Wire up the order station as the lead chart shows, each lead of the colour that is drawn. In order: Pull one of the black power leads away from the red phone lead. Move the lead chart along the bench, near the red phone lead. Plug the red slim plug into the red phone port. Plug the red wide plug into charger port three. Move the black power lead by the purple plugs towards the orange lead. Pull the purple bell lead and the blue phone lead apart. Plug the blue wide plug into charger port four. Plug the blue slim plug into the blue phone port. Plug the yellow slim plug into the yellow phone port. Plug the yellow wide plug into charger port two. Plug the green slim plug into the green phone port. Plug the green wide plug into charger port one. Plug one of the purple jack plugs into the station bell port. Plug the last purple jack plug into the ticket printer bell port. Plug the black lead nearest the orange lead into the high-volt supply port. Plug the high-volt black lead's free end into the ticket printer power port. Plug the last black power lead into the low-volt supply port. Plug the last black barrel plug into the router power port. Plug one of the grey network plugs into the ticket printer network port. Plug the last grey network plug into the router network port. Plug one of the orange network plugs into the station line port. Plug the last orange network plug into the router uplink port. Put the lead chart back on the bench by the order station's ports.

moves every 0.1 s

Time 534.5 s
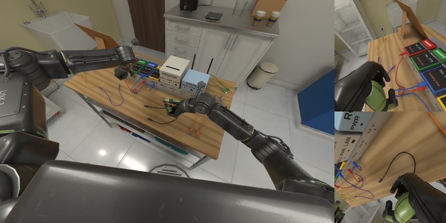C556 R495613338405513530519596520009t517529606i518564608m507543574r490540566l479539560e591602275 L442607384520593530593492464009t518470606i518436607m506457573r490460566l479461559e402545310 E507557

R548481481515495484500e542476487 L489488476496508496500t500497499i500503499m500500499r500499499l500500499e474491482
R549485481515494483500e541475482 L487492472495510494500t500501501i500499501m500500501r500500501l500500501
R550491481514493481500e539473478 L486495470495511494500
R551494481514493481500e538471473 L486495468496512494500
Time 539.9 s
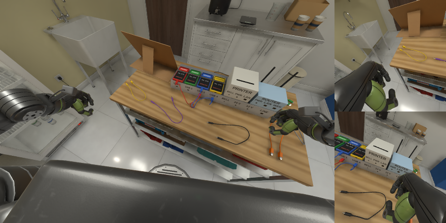C556 R600599301478597514552500585009t517529606i518564608m507543574r490540566l479539560e629523208 L416599321524597509532500405010t518471607i518435608m506457574r490460566l478461560e370552230 E507557

B512563498
B511560498
B510557498
B510554499
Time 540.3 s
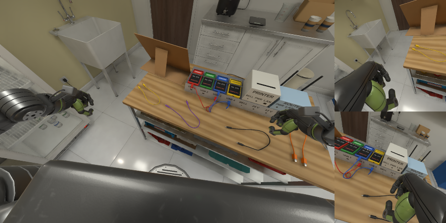C556 R600599301478597514552500585009t517529606i518564608m507543574r490540566l479539560e628523208 L416599321525597508532500405010t518471607i518435608m506457574r490460566l478461560e370552230 E507557

B509549499
B508545499
B507541499
B507537499
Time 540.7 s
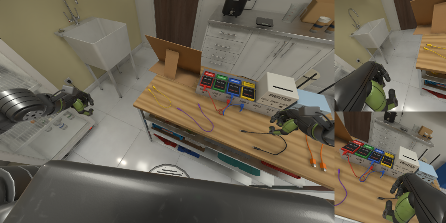C556 R600599301478597514552500585009t517529606i518564608m507543574r490540566l479539560e627523208 L416599321524597508532500405010t518471607i518435608m506457574r490460566l478461560e369552230 E507557

B506531499
B505525499
B503520499
B502514500
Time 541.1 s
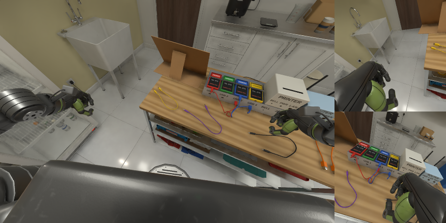C556 R600599301478597514552500585009t517529606i518564608m507543574r490540566l479539560e627523208 L416599321525597508532500405010t518471607i518435608m506457574r490460566l478461560e368552230 E507557

B502508500
hold
hold
hold
